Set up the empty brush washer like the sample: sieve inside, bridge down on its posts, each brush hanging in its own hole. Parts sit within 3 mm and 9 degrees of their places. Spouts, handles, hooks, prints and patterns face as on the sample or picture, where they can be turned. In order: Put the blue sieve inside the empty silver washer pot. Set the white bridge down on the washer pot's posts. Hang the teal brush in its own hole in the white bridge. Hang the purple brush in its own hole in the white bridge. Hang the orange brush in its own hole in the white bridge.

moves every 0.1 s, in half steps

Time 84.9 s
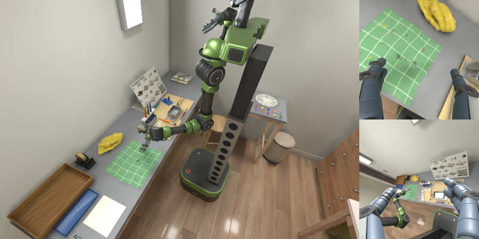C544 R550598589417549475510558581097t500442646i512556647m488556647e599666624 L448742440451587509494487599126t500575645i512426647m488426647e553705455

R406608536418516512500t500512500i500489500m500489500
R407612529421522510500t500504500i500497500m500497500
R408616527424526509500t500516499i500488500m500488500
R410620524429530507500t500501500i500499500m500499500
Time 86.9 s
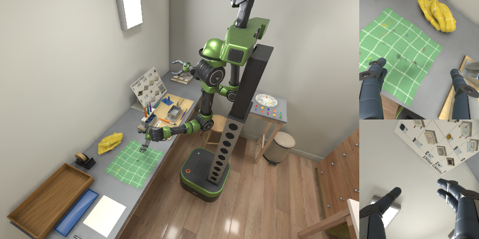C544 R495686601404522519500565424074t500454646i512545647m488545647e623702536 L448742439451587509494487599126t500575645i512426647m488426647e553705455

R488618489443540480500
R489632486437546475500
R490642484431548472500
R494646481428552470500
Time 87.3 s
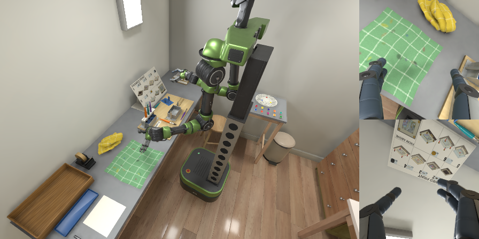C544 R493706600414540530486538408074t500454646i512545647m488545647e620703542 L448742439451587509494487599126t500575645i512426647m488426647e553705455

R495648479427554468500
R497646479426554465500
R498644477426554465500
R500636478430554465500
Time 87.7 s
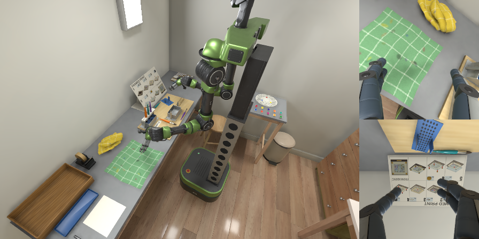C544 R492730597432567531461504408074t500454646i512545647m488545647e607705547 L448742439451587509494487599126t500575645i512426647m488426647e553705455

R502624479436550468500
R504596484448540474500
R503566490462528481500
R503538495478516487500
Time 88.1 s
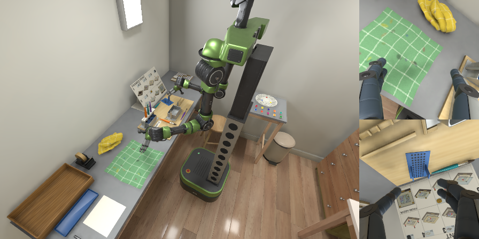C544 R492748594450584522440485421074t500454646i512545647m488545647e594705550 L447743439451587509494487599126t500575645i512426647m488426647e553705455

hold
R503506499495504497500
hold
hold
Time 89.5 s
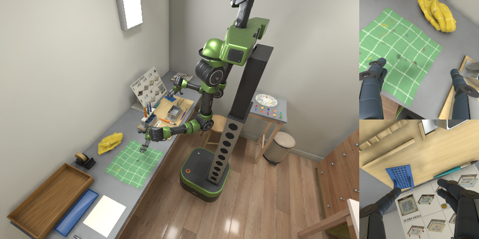C544 R493751594455587519436483425074t500454646i512545647m488545647e591704551 L448742439451587509494487599126t500575645i512426647m488426647e553705455

R482496558486500461500
R476500580480498447500
R470512595475498438500
R472526596473498437500
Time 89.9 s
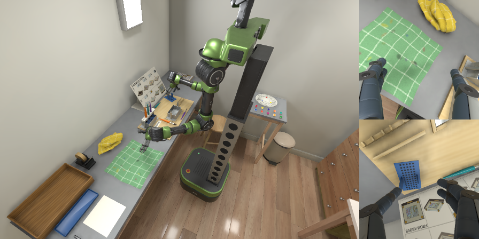C544 R489752605478597510434493425074t500454646i512545647m488545647e571700558 L448742439451587509494487599126t500575645i512426647m488426647e553705455

R484540572480498452500
R494548544486498470500
R502548519
R504540506
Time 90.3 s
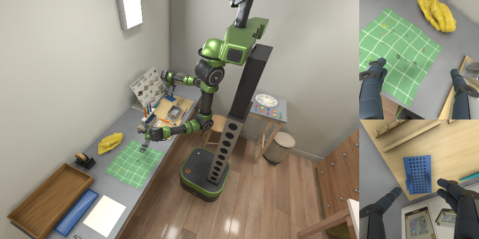C544 R487759614500600500434500425074t500454646i512545647m488545647e555690568 L447743440451587509494487599126t500575645i512426647m488426647e553705455

R504526500
R503514499
hold
hold
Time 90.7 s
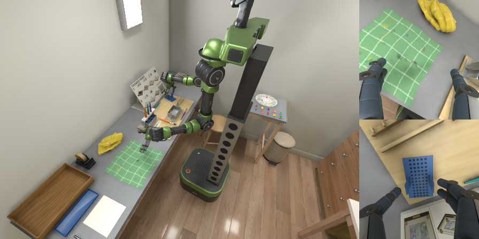C544 R487763614500600500434500425074t500454646i512545647m488545647e554690568 L448742439451587509494487599126t500575645i512426647m488426647e553705455

hold
hold
Rt500504500i500496500m500496500
Rt500505500i500495500m500495500
hold
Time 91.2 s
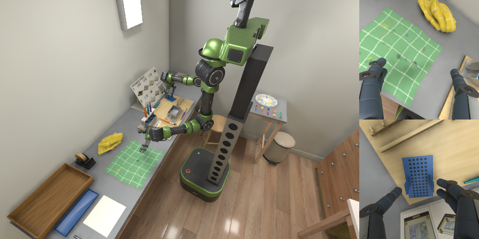C544 R487763614500600500434500425069t500457646i512543647m488543647e554690568 L448742439451587509494487599126t500575645i512426647m488426647e553705455

Rt500505500i500495500m500495500
Rt500505500i500495500m500495500
Rt500505500i500495500m500495500
Rt500505500i500495500m500495500
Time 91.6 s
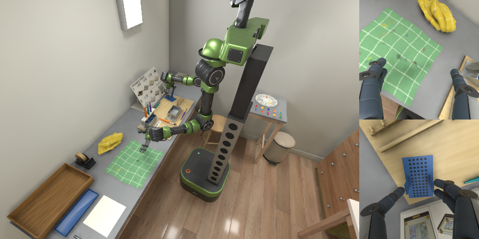C544 R487763614500600500434500425058t500462646i512537647m488537647e554690568 L448742439451587509494487599126t500575645i512426647m488426647e553705455

Rt500505500i500495500m500495500
Rt500501500i500499500m500495500
Rt500503499i500498499m500498499
Rt500508499i500494499m500495499
Rt500513497i500491498m500492498
R503496499t500513498i500490499m500491499
R502482501i500489498m500490498
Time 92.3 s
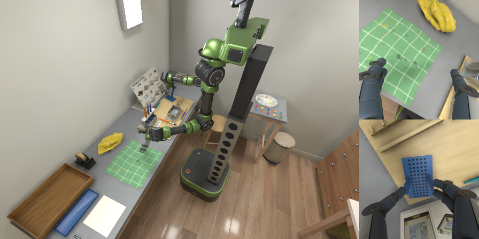C544 R487763614500600500434500425053t500465645i512535646m488535646e554690568 L448742439451587509494487599126t500575645i512426647m488426647e553705455

R503462499t500512498
R505436489500492500500
R511414474500480500500
R522404448499458497500
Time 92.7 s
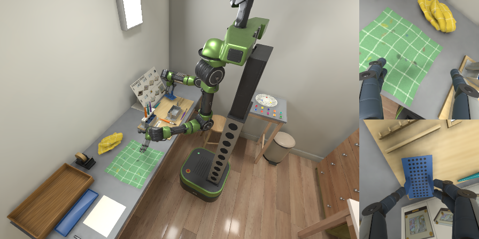C544 R488754613500600500437500423053t500465645i512535646m488534646e557692567 L447742440451587509494487599126t500575645i512426647m488426647e553705455

R533404425499438497500
R542412403498422499500
R549420390498412499500
R554430384498406499500
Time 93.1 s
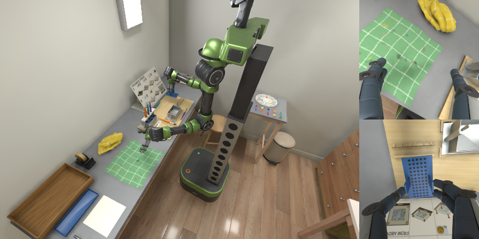C544 R493740600500600499470499405053t500465645i512535646m488534646e569699558 L448742439451587509494487599126t500575645i512426647m488426647e553705455

R555436382498402499500
R556442380498402499500
R557446379498400499500
R558452377498398499500
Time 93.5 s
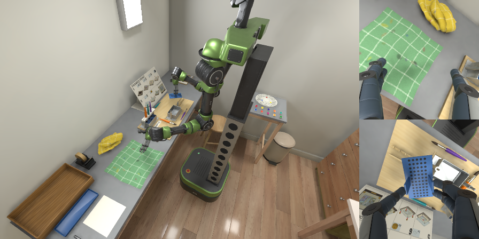C544 R501730580501600499524499403053t500465645i512535646m488534646e585704551 L448742439451587509494487599126t500575645i512426647m488426647e553705455

R559456375500398500500
R559466373499396502500
R560482376499398502500
R553512390499408502500
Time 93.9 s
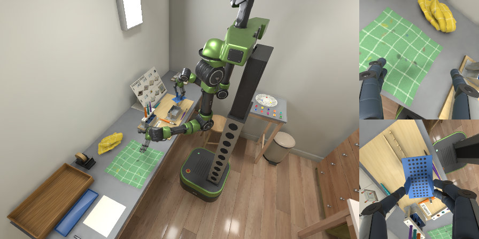C544 R510725560501600501573500431053t500465645i512535646m488534646e601705548 L448742439451587509494487599126t500575645i512426647m488426647e553705455

R545538411499426502500
R531550444497452501500
R517544471
R508532488
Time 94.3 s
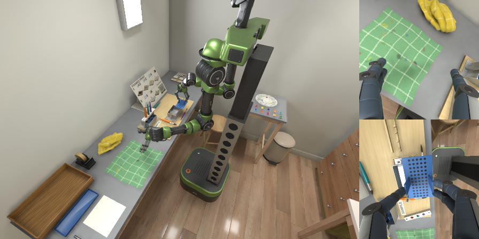C544 R516731549500600501591500458053t500465645i512535646m488534646e612704549 L448742439451587509494487599126t500575645i512426647m488426647e553705455

hold
R503510499
hold
R502502501
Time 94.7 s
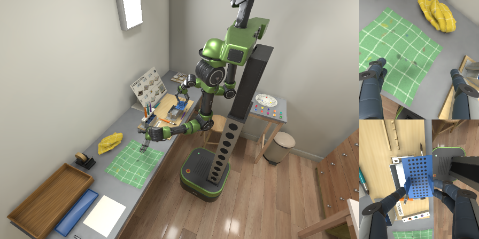C544 R516733548501600500591499460053t500465645i512535646m488534646e614704549 L448742439451587509494487599126t500575645i512426647m488426647e553705455

hold
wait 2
R496502500
R487506500
R474512503
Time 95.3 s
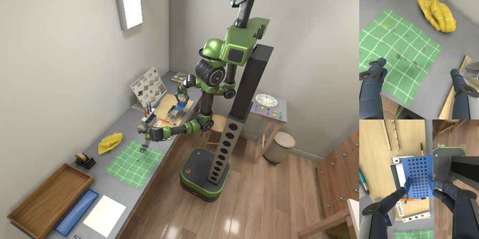C544 R515734548500600500591500459053t500465645i512535646m488534646e613704549 L448742439451587509494487599126t500575645i512426647m488426647e553705455

R462518503
R453524505
R445530506
R445536506
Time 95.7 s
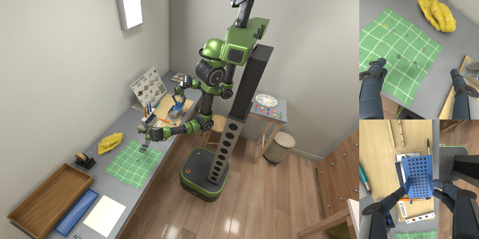C544 R508738549501600500591499459053t500465645i512535646m488534646e607705548 L448742439451587509494487599126t500575645i512426647m488426647e553705455

R451540504
R460544504
R471546503
R483544503
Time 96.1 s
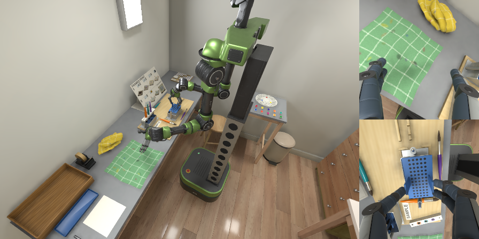C544 R501745550501600500591499459053t500465645i512535646m488534646e601705548 L447743439451587509494487599126t500575645i512426647m488426647e553705455

R493542501
R500544500
R503548499
R503548499
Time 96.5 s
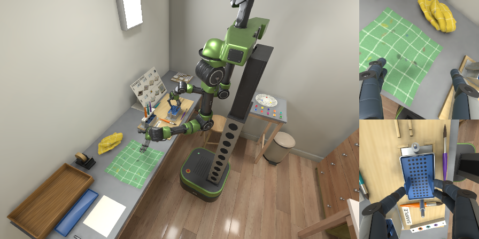C544 R499752550501600500591499459053t500465645i512535646m488534646e601705548 L448742439451587509494487599126t500575645i512426647m488426647e553705455

R502546501
R502538501
R502530501
hold
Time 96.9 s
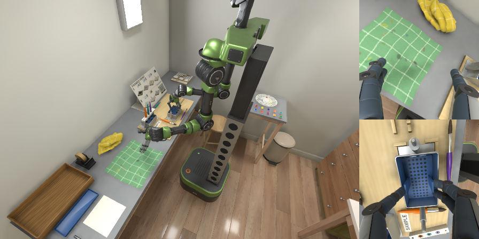C544 R499759550501600500591499459053t500465645i512535646m488534646e601705548 L448742439451587509494487599126t500575645i512426647m488426647e553705455

hold
hold
hold
Rt500509499i500492499m500492499
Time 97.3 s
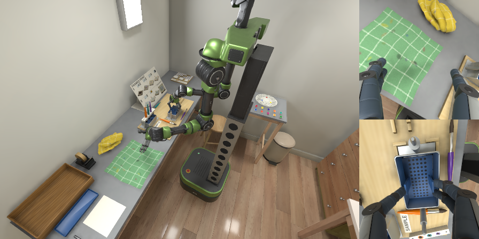C544 R499759550500600500591500459053t500466645i512535646m488535646e602705548 L448742439451587509494487599126t500575645i512426647m488426647e553705455

R502498501t500503500i500497500m500497500
R502484501t500499500i500501500m500501500
R501468498t500498500i500502500m500502500
R496442489497506501500t500497500i500503500m500503500
R490426475494514504500i500503500m500503500
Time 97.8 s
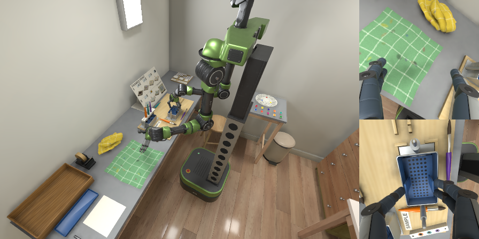C544 R499756550500600500591500459057t500463645i512538647m488537647e601705548 L447743439451587509494487599126t500575645i512426647m488426647e553705455

R480432443486532506500t500498500m500502500
R468454412478552509500t500498500i500501500
R462482389471566512500
R462506376470574516500
